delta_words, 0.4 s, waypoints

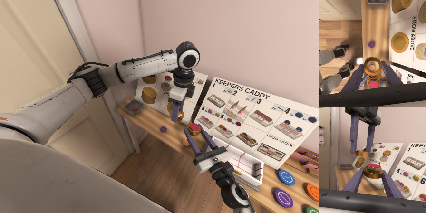R 152 464 292, -33 0 94, 94 1 33, 59. L 79 403 335, 0 100 0, 45 0 89, 59. Base. Camera 592, 0 73 69, 100 0 0

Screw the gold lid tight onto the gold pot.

R right 0 tipaway 0 close 13 L right 65 down 4 near 42 tipaway 0 close 12 B500500500
